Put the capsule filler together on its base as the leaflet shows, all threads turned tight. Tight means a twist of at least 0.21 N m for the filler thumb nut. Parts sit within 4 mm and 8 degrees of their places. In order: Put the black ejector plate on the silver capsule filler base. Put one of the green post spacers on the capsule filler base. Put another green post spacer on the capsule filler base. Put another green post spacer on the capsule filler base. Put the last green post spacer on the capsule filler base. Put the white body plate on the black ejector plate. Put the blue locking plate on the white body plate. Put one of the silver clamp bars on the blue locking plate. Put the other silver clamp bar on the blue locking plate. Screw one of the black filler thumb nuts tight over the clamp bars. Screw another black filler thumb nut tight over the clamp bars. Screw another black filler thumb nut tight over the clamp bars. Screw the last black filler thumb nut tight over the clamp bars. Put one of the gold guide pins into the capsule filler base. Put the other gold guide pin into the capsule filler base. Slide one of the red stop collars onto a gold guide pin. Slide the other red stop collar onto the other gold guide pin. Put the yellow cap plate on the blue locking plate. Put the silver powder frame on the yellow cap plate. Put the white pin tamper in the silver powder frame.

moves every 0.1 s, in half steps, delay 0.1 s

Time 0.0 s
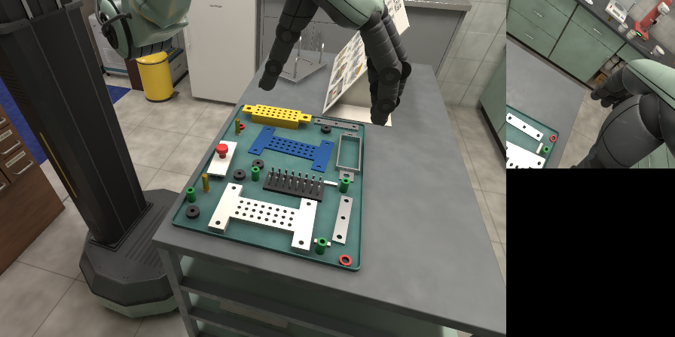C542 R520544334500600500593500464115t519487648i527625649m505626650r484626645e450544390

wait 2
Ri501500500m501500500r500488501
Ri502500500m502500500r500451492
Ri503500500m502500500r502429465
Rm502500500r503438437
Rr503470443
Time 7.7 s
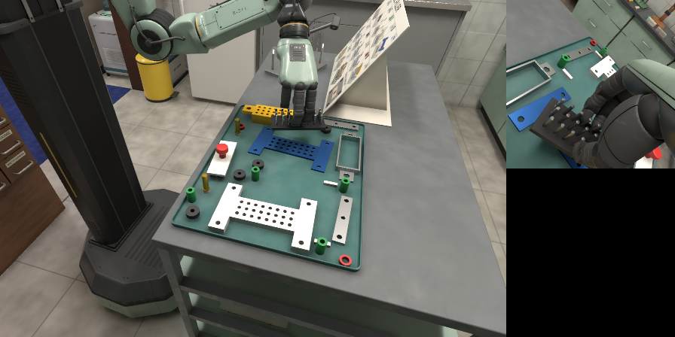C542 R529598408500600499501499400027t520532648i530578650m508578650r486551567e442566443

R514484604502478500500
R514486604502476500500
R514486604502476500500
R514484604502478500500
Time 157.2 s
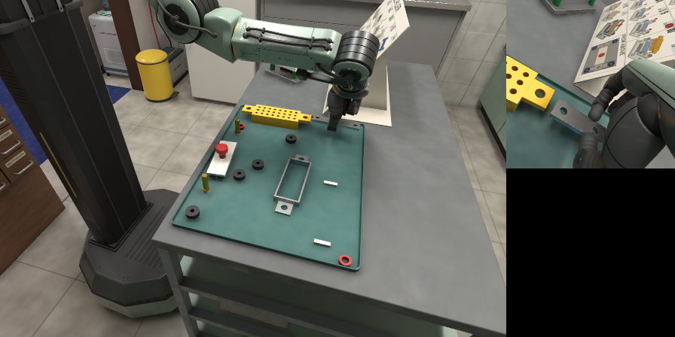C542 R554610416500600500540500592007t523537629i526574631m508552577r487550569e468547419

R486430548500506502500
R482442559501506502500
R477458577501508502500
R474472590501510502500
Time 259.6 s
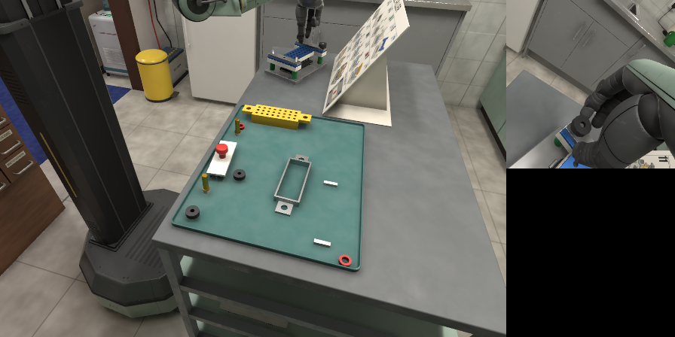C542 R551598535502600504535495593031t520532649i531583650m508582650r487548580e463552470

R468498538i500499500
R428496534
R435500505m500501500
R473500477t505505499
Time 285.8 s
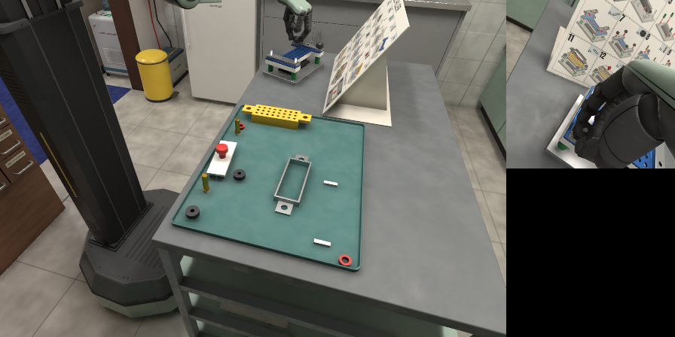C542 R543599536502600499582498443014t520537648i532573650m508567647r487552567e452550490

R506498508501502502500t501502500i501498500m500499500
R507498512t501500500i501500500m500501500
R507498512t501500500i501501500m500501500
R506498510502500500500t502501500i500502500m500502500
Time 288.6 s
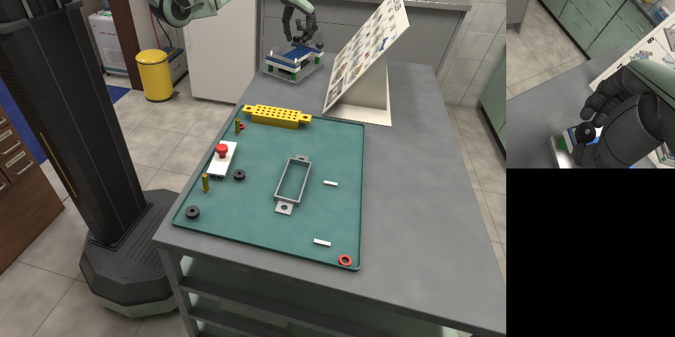C542 R544599536500600500600500508033t520530648i531582650m508583650r487548580e447558478

hold
hold
Rt500502500i500496499m500497500
Rt500503500i500494499m500495500
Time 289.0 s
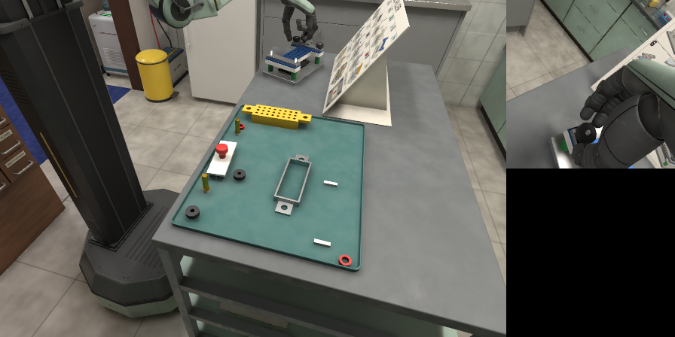C542 R543599536500600500600500509033t520530648i531582650m508583650r487548580e447559478

Rt500503500i500494500
Rt500504500m500495500
Ri500496500m500495500
Rt499500500i500495500m500495500
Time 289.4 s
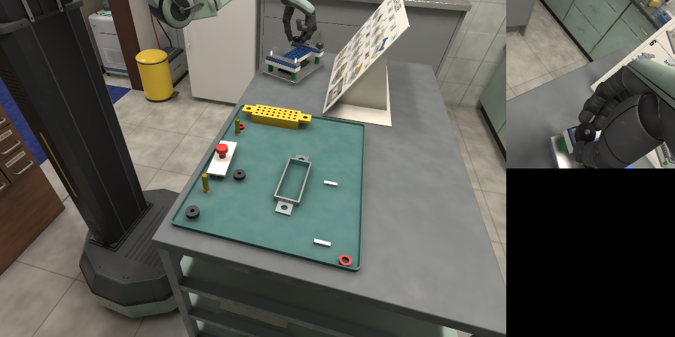C542 R543599536500600500600500509024t520533648i531576650m508577650r487548580e447559478

R500500500t500498500i500495500m500495500
Rt500505499i500498499m500498499
Rt502519495i499493497m500493497r500501498
Rt503531490i498488495m499489494r500500496
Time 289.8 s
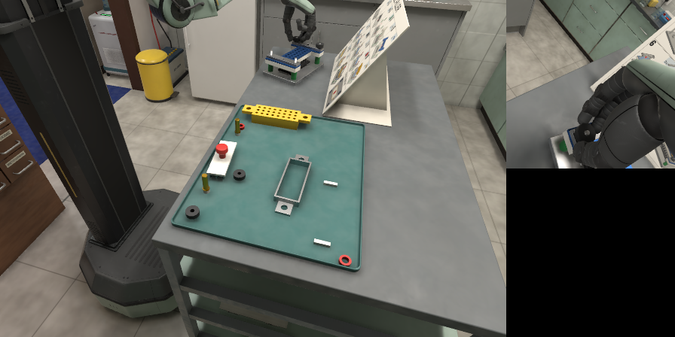C542 R544599536500600500600500508021t520533648i531573650m508573650r487548579e447559478

Rt503534487i497485494m499486493
Rt503533488i497484494m499485493r500500496
Rr500500497
Rr500500497
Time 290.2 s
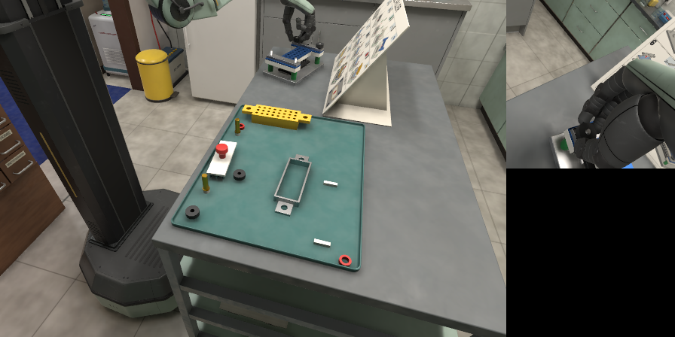C542 R543599536500600500600500508017t520537648i531573650m508573649r487548575e447559478

Rr500501497
R500500500
R500500500500512500500r500501497
R500500500500538500500
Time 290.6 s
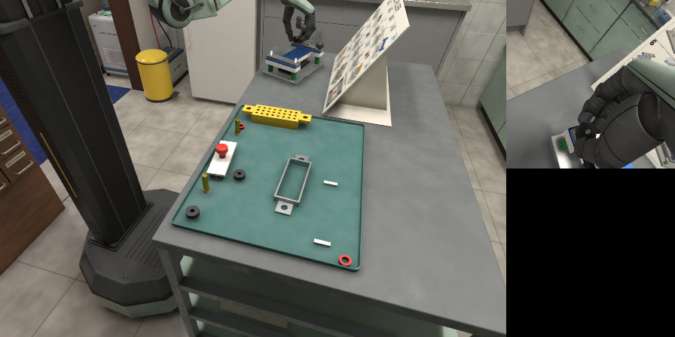C542 R543599536500600500600500507017t520537648i531573650m508572649r487549571e447559478

R500500500500544500500r500501497
R502500500498524500500
R500500498
Rt508531488r500502499
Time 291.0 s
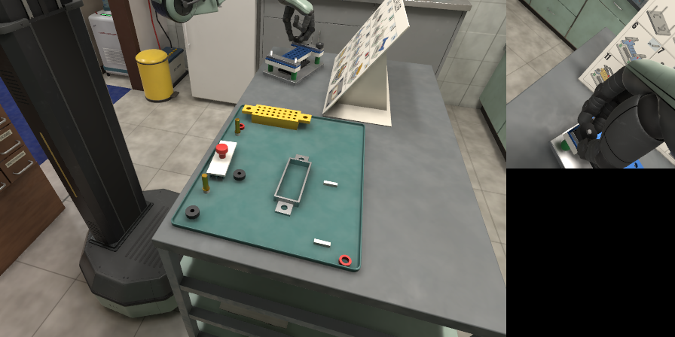C542 R543599537500600500599500484016t516537648i531572649m508573649r487550568e448557482

R500500498500500500500
R500500498500512500500
R500500498500534500500t509531488
R500500498500538500500
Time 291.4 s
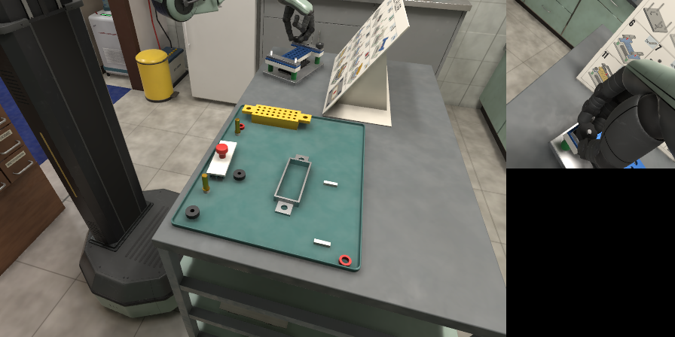C542 R543599537500600500597500478015t515538648i531572649m508573649r487552567e448556483

R501500496500522500500
Rt513531488m499484493
hold
Rt515531488
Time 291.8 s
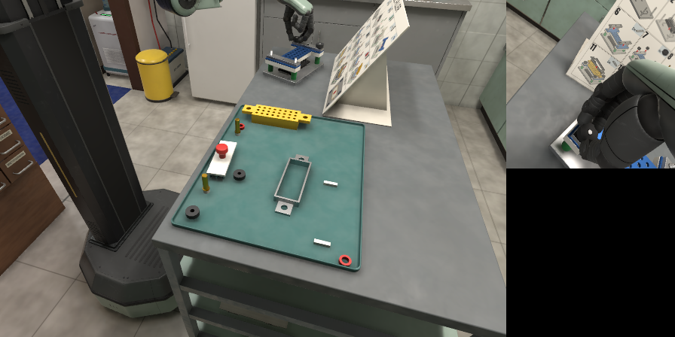C542 R543599537500600500593500465015t513538647i531571649m508573649r487552567e450554486

R499500496500510500500
R499500494500526500500
R499500494498530501500t516531488i496485495
R499500494498518501500
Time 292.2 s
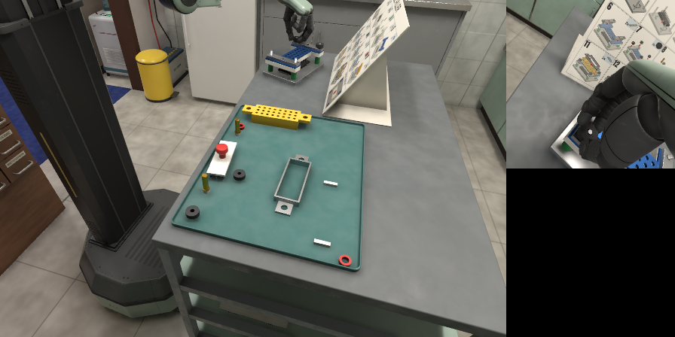C542 R543599537501600501589500455015t514538647i532571649m507573649r487552567e451552488

hold
R498500491t517532487i496486494
hold
R500498498500500500500t518532487
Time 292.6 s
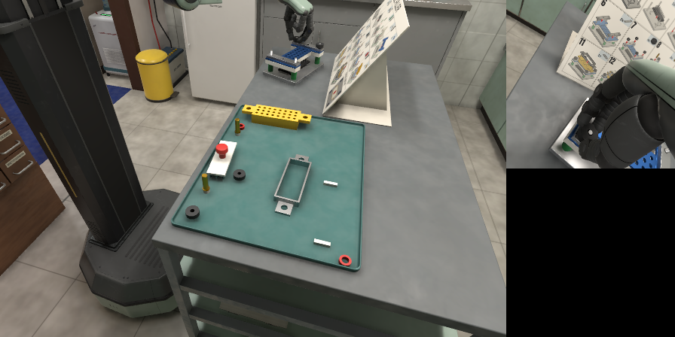C542 R543599537500600500587500451015t514538648i531570649m507574650r487552567e452551489

hold
hold
hold
R500500500500500500500
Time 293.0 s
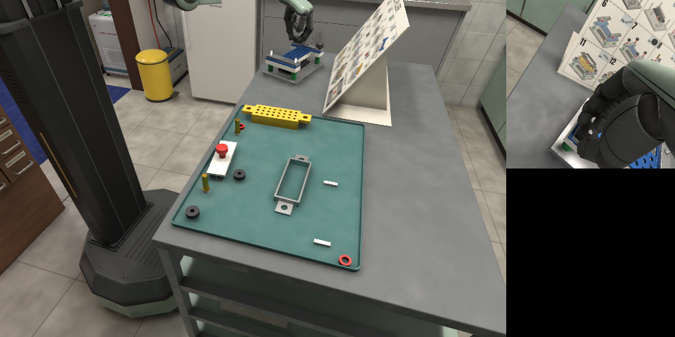C542 R543599537501600500588500452016t516538648i531571649m507573650r487552567e452551489

Rt517532487m500483492
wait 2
Rt512525491i497488495m499487494
Rt504509498i499496499m500495498
Rt499500500i500501500m499500500
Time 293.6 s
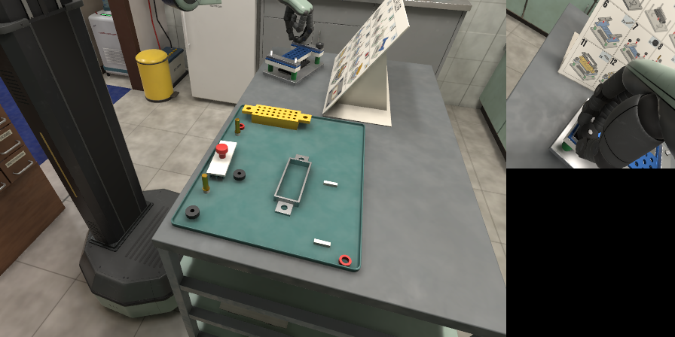C542 R543599537501600500588499453016t517537648i531571649m507574650r487552567e452551489

Rt500499500m500501500
Ri500501500
Rt502500500i500501500m501501500
Rt502498500i500503500m501503500
Rt502494500i500508500m501507500r500498503
Rt503491500i500512500m501510500r500497507
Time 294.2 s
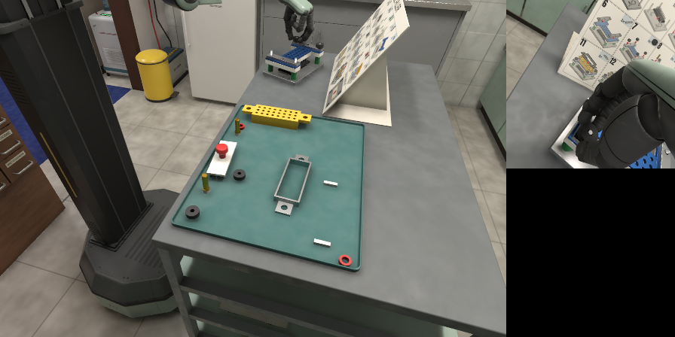C542 R543599537501600500588500452022t517534648i531574650m508576650r487552567e452551489

Rt502494500i499510500m501510500r500497508
Rt501498500i499504500r500498508
Rt500501500m500504500r500499506
hold
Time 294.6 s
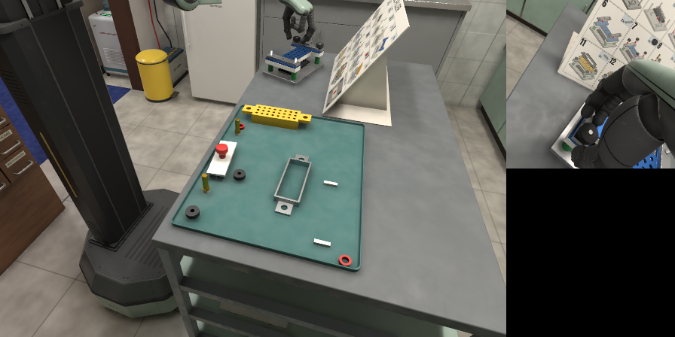C542 R543599537501600500588500452040t520527648i531585650m509587650r487549576e452551489

Ri500499500m500501500
Rm500499500
Rm500498500
hold
R500500498m500497500
R499498496500502500500
